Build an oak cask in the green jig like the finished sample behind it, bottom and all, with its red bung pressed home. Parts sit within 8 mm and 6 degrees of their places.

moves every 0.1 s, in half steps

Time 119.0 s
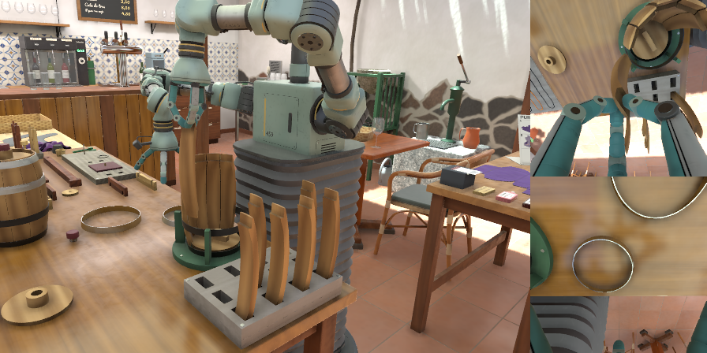C516 R421594564501600500481500598142t500392627i596555629m405555629e400524630 L455537489494599491558511580004t500514647i506494644m495494644e527480474

L488496531500550500500
L496498517500526500500
hold
hold
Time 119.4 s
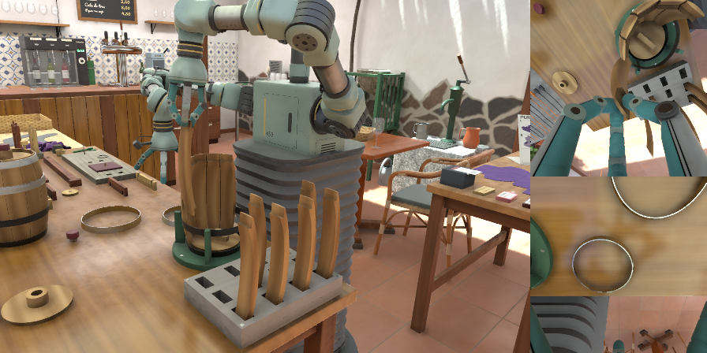C516 R421594564501600500481500598142t500392627i596555629m405555629e400524630 L453537493492599493575511565004t500514647i506494644m495494644e525481475

hold
hold
L503496500
L505502503
L506514512499498502500
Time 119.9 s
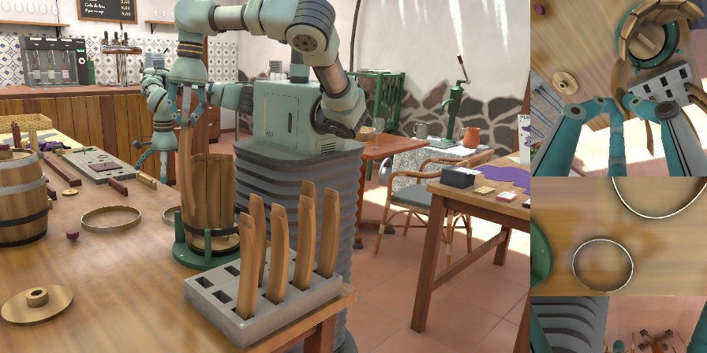C516 R421594564501600500481500598142t500392627i596555629m405555629e400524630 L453537493492599493575511565004t500514647i506494644m495494644e525481475

L508532516
L508552513
L507568507
L507578505499500502500
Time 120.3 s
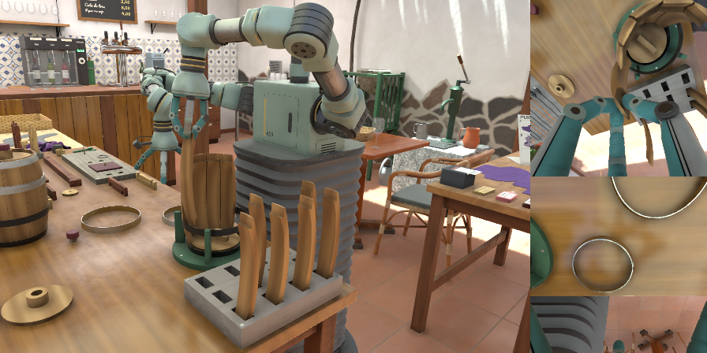C516 R421594564501600500481500598142t500392627i596555629m405555629e400524630 L454547495491599492574512566004t500514647i506494644m495494644e524484472

L507578505
L507572507
L507562507499500502500
L508552506
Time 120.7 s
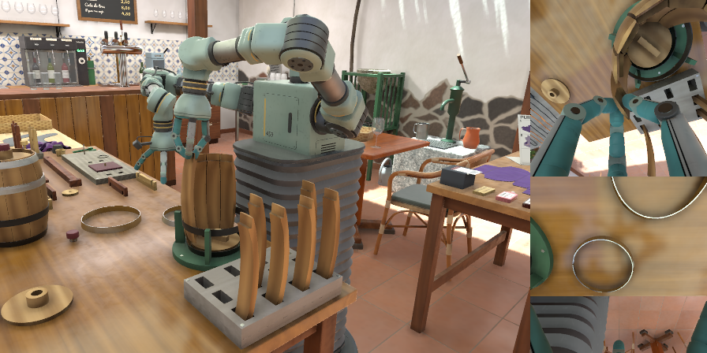C516 R421594564501600500481500598142t500392627i596555629m405555629e400524630 L454559496491599491574513566004t500514647i506494644m495494644e522490469

L508544503
L506536502
L504528501
hold
